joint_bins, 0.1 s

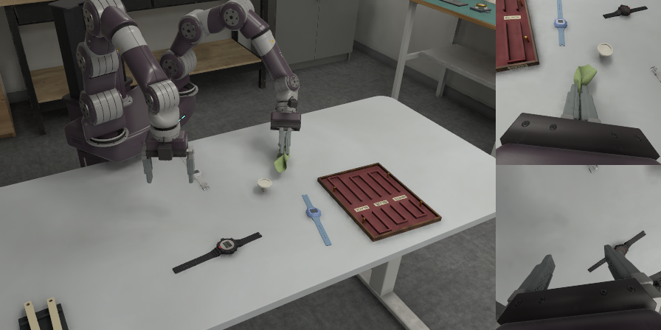R joints 21 13 10 102 0 56 39, 407 -320 167, 0 1 -100, 86 50 0, 94. L joints 6 30 25 91 -106 -44 -131, 534 90 59, 31 -63 -71, -89 -45 1, 6. Torso joints 554. Base. Camera 1059 -1088 869, -40 72 -56, 87 49 1

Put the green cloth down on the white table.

128 128 128 128 128 128 128 255 126 133 130 124 133 130 123 20 128 128 128 128
